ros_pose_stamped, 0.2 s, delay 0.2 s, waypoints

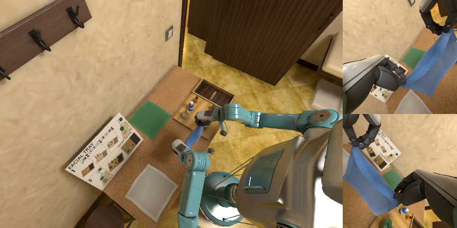R 454 -77 381, -1 -1 -100, 99 13 -1, 0, tips 17 41 123, 22 57 125, 4 57 125. L 471 115 382, -1 1 -100, -96 29 1, 0, tips 17 -43 123, 22 -58 126, 3 -51 123. Base. Camera 385 334 1223, 25 -39 -89, -83 -55 1
right_pose: {position: {x: 0.4537, y: -0.0771, z: 0.3815}, orientation: {x: -0.661, y: -0.750, z: 0.005, w: 0.001}}
right_gripper: {position: 0.0003}
right_thumb: {thumb_x: 0.0170, thumb_y: 0.0412, thumb_z: 0.1230}
right_index: {index_x: 0.0220, index_y: 0.0566, index_z: 0.1252}
right_middle: {middle_x: 0.0037, middle_y: 0.0565, middle_z: 0.1253}
left_pose: {position: {x: 0.4708, y: 0.1146, z: 0.3817}, orientation: {x: 0.596, y: -0.803, z: -0.004, w: 0.001}}
left_gripper: {position: 0.0000}
left_thumb: {thumb_x: 0.0169, thumb_y: -0.0435, thumb_z: 0.1228}
left_index: {index_x: 0.0221, index_y: -0.0580, index_z: 0.1257}
left_middle: {middle_x: 0.0026, middle_y: -0.0506, middle_z: 0.1233}
base: {forward: 0.0000, left: 0.0000, turn_left: 0.000}

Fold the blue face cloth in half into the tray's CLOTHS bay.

right_pose: {position: {x: 0.4536, y: -0.0796, z: 0.3816}, orientation: {x: -0.659, y: -0.752, z: 0.001, w: 0.002}}
right_gripper: {position: 0.0000}
right_thumb: {thumb_x: 0.0204, thumb_y: 0.0743, thumb_z: 0.1045}
right_index: {index_x: 0.0190, index_y: 0.0320, index_z: 0.1129}
right_middle: {middle_x: 0.0048, middle_y: 0.0437, middle_z: 0.1189}
left_pose: {position: {x: 0.4705, y: 0.1124, z: 0.3821}, orientation: {x: 0.594, y: -0.804, z: -0.003, w: 0.002}}
left_thumb: {thumb_x: 0.0202, thumb_y: -0.0757, thumb_z: 0.1034}
left_index: {index_x: 0.0190, index_y: -0.0312, index_z: 0.1126}
left_middle: {middle_x: 0.0044, middle_y: -0.0426, middle_z: 0.1185}
base: {forward: 0.0002, left: -0.0570, turn_left: 0.006}
